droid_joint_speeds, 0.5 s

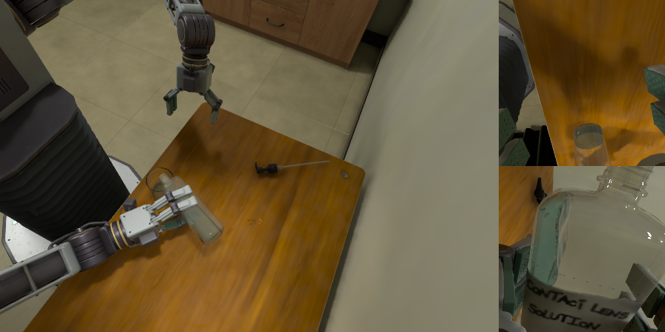R joints 93 40 -123 110 -66 -34 -115, 603 44 868, 58 81 -1, 5 -2 100, 80. L joints 123 82 -125 124 106 -68 -39, 466 286 861, 10 -36 -93, 97 24 1, 112. Torso joints 205. Camera 802 -172 1524, -16 50 -85, 90 43 8

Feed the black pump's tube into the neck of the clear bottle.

[0.02, -0.01, -0.02, 0.02, -0.03, -0.07, -0.21, 0.34, 0.00, 0.00, 0.00, 0.00, 0.00, 0.00, 0.00, 0.00, 0.000]
